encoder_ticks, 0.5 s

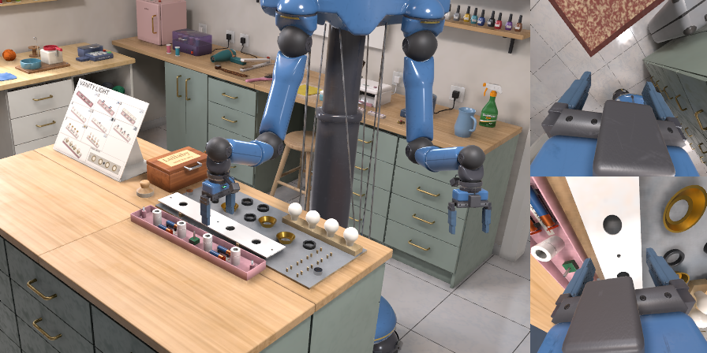R joints 34 18 96 0 -113 102, 455 -467 51, 0 0 -100, -70 71 0, 94. L joints 11 12 103 0 -101 -11, 546 304 59, 25 5 -97, 1 -100 -5, 94. Torso joints 732. Base. Camera 2180 -465 999, -90 7 -43, 6 100 4
2434,2249,3137,2050,758,3205,94,2170,2189,3224,2047,902,1926,94,732,0,0,2048

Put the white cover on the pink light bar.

2434,2240,3115,2050,788,3205,94,2169,2189,3224,2047,902,1926,94,732,0,0,2048
